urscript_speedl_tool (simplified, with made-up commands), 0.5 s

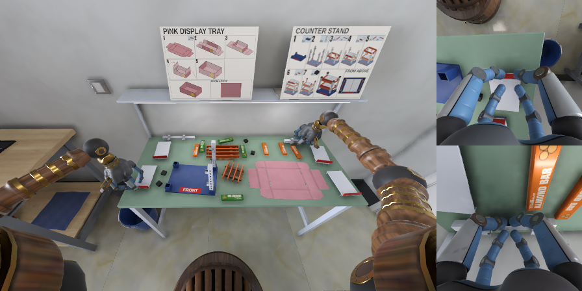R 587 724 752, -2 93 37, -70 -28 66, 21, tips 0 -20 177, 18 -5 175, -3 20 176, -20 4 176. L -454 710 396, 13 99 -1, -72 9 -69, 32, tips 0 26 179, 26 0 179, 0 -26 179, -31 1 181. Base. Head 0 46. Camera 764, 0 72 69, 100 0 0

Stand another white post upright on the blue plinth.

right: speedl(in_tool([0.209, 0.083, -0.154, -0.31, 0.39, 0.12]), a=5)
right: rq_move(248)
right: set_thumb([0.000, 0.000, 0.000])
right: set_index([0.000, 0.000, 0.000])
right: set_middle([0.000, 0.000, 0.000])
right: set_ring([0.000, 0.000, 0.000])
left: speedl(in_tool([0.135, -0.181, -0.106, 0.17, 0.16, 0.19]), a=5)
left: rq_move(211)
left: set_thumb([0.000, 0.000, 0.000])
left: set_index([0.000, 0.000, 0.000])
left: set_middle([0.000, 0.000, 0.000])
left: set_ring([0.012, -0.001, -0.005])
set_base([0.000, 0.000, 0.001])
set_head([0.00, 0.00])
